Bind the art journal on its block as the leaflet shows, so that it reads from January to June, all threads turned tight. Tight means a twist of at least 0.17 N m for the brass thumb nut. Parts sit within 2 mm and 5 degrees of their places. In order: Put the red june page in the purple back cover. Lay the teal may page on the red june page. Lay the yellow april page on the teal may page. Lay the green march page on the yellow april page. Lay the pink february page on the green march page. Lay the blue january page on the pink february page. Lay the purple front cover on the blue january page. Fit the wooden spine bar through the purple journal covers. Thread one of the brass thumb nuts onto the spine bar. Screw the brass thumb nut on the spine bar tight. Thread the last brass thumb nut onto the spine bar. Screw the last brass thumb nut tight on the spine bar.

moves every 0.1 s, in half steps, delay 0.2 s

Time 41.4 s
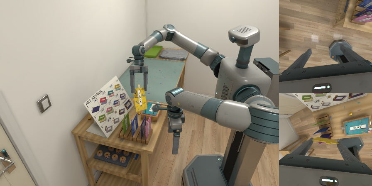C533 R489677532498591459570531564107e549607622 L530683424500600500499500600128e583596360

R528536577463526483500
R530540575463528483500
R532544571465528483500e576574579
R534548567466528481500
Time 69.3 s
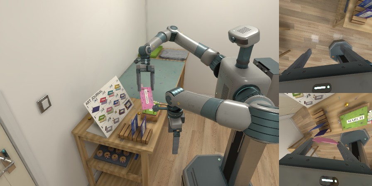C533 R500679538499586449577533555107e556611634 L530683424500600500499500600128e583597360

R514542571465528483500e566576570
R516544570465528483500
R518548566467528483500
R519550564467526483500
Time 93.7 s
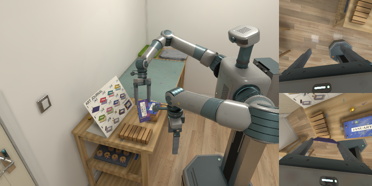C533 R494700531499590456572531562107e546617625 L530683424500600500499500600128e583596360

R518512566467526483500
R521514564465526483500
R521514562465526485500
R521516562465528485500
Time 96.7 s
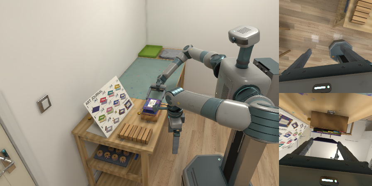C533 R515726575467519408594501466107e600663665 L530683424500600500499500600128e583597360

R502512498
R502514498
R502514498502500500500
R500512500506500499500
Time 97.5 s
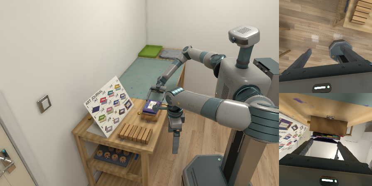C533 R515730575467520408594501466107e599664664 L530683424500600500499500600128e583597360

hold
hold
hold
hold
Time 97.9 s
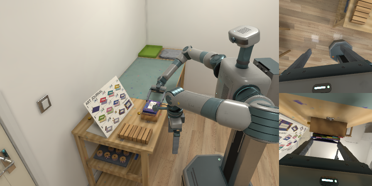C533 R515731575467521408594502466107e599664664 L530683424500600500499500600128e583597360

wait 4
R498498502504500498500
R496498506
R496498506506500499500
R498500504506502499500
R504500496e496490500
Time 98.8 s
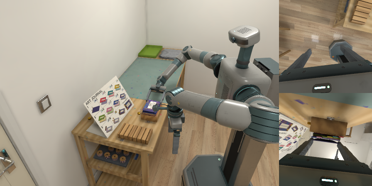C533 R515731575467523408594501467107e599664664 L530683424500600500499500600128e583597360

R509500491
R511500489
hold
R504502496
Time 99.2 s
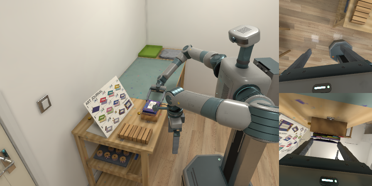C533 R515731575466524409594502466107e599662664 L530683424500600500499500600128e583596360

R500504500
R498504500
hold
hold
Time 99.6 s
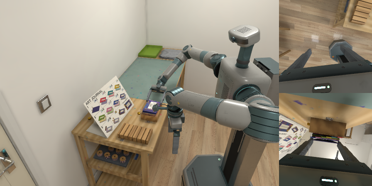C533 R515732575466525409594502466107e599662665 L530683424500600500499500600128e583596360

hold
R502494496506500499500
R502492496510500495521
R502492496512500495500
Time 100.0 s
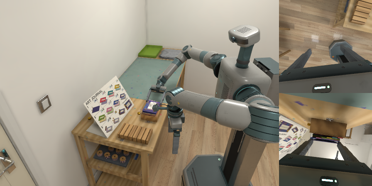C533 R515732575467525409594502466107e599662664 L530683424500600500499500600128e583596360

R500494498
hold
R502492500
R502460500
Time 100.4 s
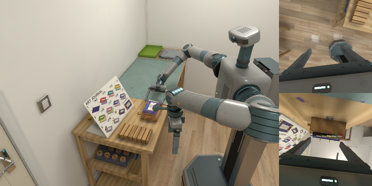C533 R515731574467531411594501466128e599660665 L530683424500600500499500600128e583596360

R502422500
R502392500
R504390498
R504420498
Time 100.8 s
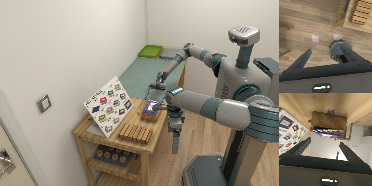C533 R515723575467531411594501466128e601658666 L529683424500600500499500600128e583596360

R502458498
hold
hold
hold
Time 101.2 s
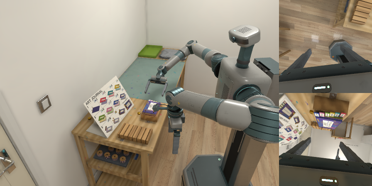C533 R515711575467532411594501466128e607653668 L530683424500600500499500600128e583596360

R502496498
R502486498e494488499 L504488498e498490502
R502470498e494472499 L502472498e498474502
R502452500e496456500 L502452498e498458502
R504440500e500450500 L502440498e498448502
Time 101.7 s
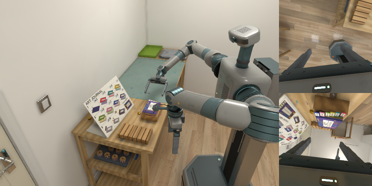C533 R515711575467531411594501466128e607653668 L530683424500600500499500600128e583596360

R502436500e500446500 L502436500e498444502
R502440498e496446500 L502442500e498446502
R502456498e492452497 L502456500e494452501
R502474498e490466497 L502474498e494466501
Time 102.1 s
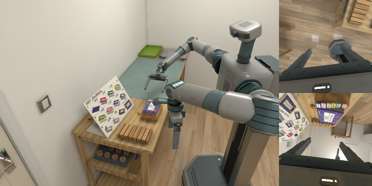C533 R515702575467531411594501466128e607644668 L530674424500600500499500600128e583588360

hold
hold
hold
hold
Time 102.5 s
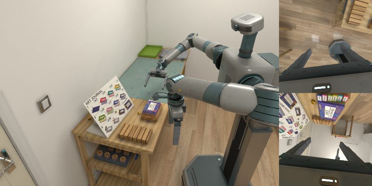C533 R515696575467531411594501466128e606637668 L530668424500600500499500600128e583581360

hold
B500498503
B499491511
B499481524
B499470537
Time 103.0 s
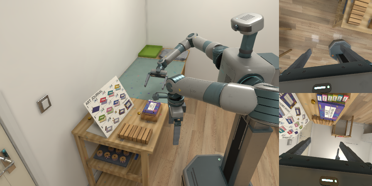C533 R515696575467531411594501466128e606637668 L530668424500600500499500600128e583581360

B499460548
B498452558
B498445567
B499440574
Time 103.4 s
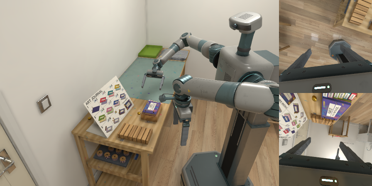C533 R509696572476531408597501475128e591637674 L538668423500600501489500599128e597581366

B500437578
B500436580
B499436580
B499437578
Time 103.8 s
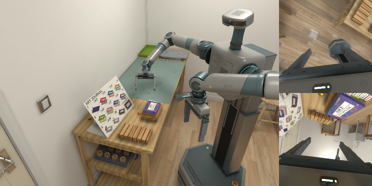C533 R497696567496531405600501496128e556638683 L556668428500600500469500595128e626581383

B499440574
B499446568
B499453559
B499461549
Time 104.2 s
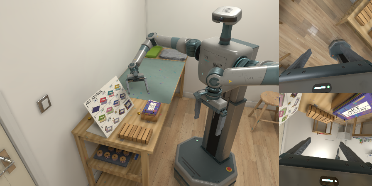C533 R485696558517531407598501518128e517638684 L574668436500600500448500586128e652581407

B499470537
B499480525
B499491512
hold
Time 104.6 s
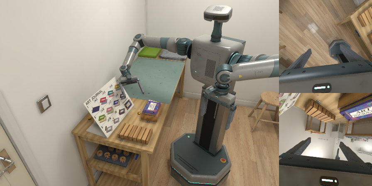C533 R479696551531531410594501533128e491638680 L584668443500600500436500577128e666582426

hold
hold
hold
R500500504498500500500
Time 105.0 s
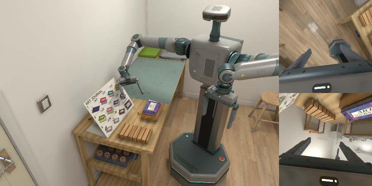C533 R478696549533531411594501535128e488637679 L587668443500600500435500576128e669582429

hold
hold
hold
R502472500504502500460
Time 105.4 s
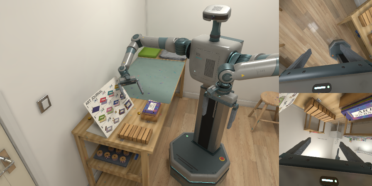C533 R478696549533531411594501535128e488638679 L586668443500600500435500576128e668581429

R502446500510504501460
R500424502520508500460
R502418504528512500482
R491416507532516501500
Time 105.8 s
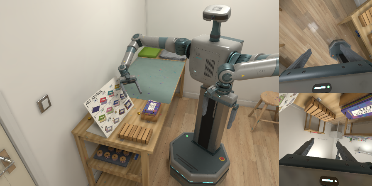C533 R478693549532532411594501534088e489636680 L586668443500600500435500576128e668581429

R477416512536518501500
R456424522540520499500
R431446536544522500500
R410470548544524500500
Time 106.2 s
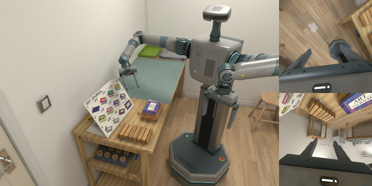C533 R477679550525548416596496526070e493632685 L586668443500600500435500576128e668581429

R397490555544522500500
R393500557544522500500
R393504559544522500500e468472455
R395504559544522502500
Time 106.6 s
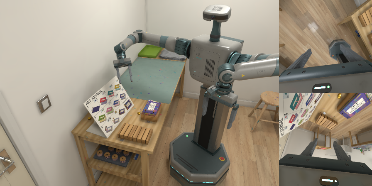C533 R463672557515568428599491512070e491629682 L586668443500600500435500576128e668581429

R395506559546522502500
R396506561546520500500
R397506559546520500500
R396504561546520500500
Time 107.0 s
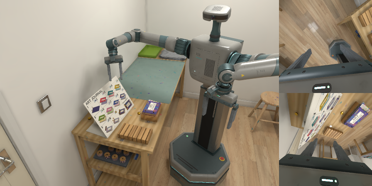C533 R444673568507584446599490496070e485624675 L586668443500600500435500576128e668581429

R396504561546522502500e461464420
R396504561546522502500e461462412
R396504561546520502500e462460402
R405510558542518502500
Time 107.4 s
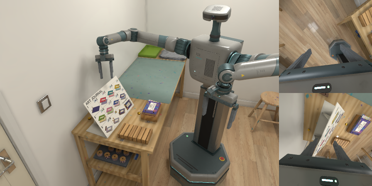C533 R426674578502595470598492482070e479619663 L586668443500600500435500576128e668581429

R419520549536516501500
R443530537526512502500
R468530521
R489526511
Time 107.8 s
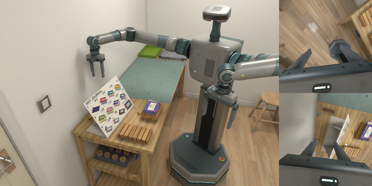C533 R409675588500600494595498469070e473614649 L586668443500600500435500576128e668581429

hold
hold
hold
hold
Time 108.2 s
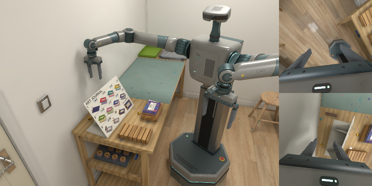C533 R404680591500600500594500466070e471615645 L586668443500600500435500576128e668581429

hold
R504502502500490500480
R508504505500480500500
R511510509500466500500
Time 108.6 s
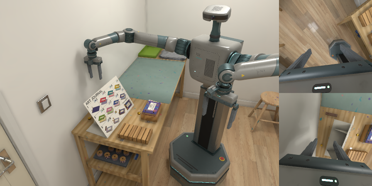C533 R404680591499600500594501466070e471615645 L586668443500600500435500576128e668581429

R513512511500458500500
R515514513500454500500
R515514513500454500500
R515516513500452500500
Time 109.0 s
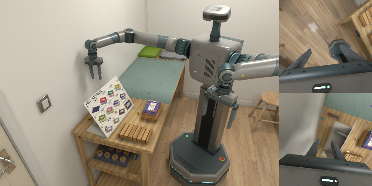C533 R406682592499600500598501482050e472616646 L586668443500600500435500576128e668581429

R515514513500452500500
R515514513500452500500
R515514511500452500500
R515514511500452500500
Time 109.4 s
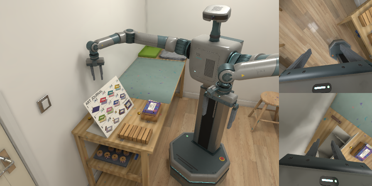C533 R407685594499600500599501511050e473618650 L586668443500600500435500576128e668581429

R515516511500452500500
R513514513500452500500e501504508
R513514513500452500500e503500508
R513514513500452500500
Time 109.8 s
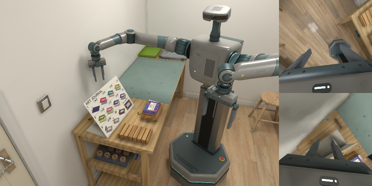C533 R410688596499600500592501538050e474620653 L586668443500600500435500576128e668581429

R515514513500454500500
R517514512500454500500
R515514511500452500500
R515516511500452500500
